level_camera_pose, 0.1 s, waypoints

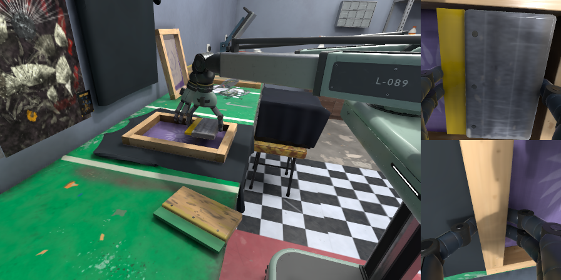R -119 385 933, -36 93 -4, -25 -14 -96, 25, tips 0 -22 145, 12 20 146, -12 21 146. L -7 357 797, 2 100 8, 97 0 -25, 109, tips 0 64 146, 12 -62 147, -12 -62 147. Camera 414, 2 47 89, 100 -4 0
R470596483464593496475486404025t500500500i500500500m500500500 L498589449502600508597500475109t500500500i500500500m500500500

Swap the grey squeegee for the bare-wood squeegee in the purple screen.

R470596483464593496474486404010t500511496i500492497m500491497 L498583449502600508597500475095t500473501i500523502m500523502
